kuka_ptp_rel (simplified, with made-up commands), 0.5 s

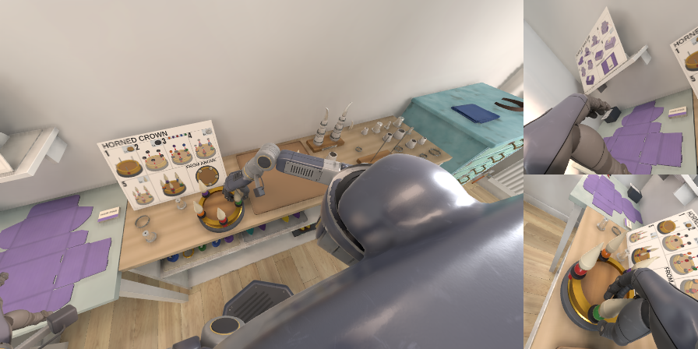R joints 73 58 -99 105 71 -57 -25, 429 -182 109, -1 -1 -100, 58 81 -1, 31, tips 15 24 125, 23 70 126, 6 69 126, -10 40 66, -22 39 60. L joints -81 29 126 141 22 -66 -43, 400 329 264, 54 17 -82, -79 -24 -57, 96, tips 15 12 123, 21 -106 124, 4 -106 125, -13 -107 122, -28 -104 102. Torso joints 621. Base. Head -37 52. Camera 93 -47 696, 50 -37 -78, -60 -80 0

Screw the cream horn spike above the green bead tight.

R: PTP_REL {A1 -20.36, A2 6.68, A3 7.81, A4 -23.58, A5 27.58, A6 -25.82, A7 -58.61}
R: GRIP(31.1)
L: PTP_REL {A1 0.06, A2 -0.07, A3 -0.03, A4 0.11, A5 0.02, A6 -0.15, A7 0.09}
